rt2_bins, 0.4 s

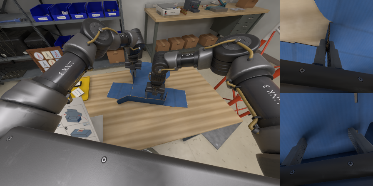R 503 -19 15, 1 0 -100, 2 -100 0, 90. L 650 153 56, -9 0 -100, 2 -100 0, 6. Base. Head 10 54. Camera 118 12 558, 59 10 -80, 17 -98 0

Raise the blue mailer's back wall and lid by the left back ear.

0 128 128 128 128 128 128 44 122 128 130 128 121 128 251 128 128 128 128 128
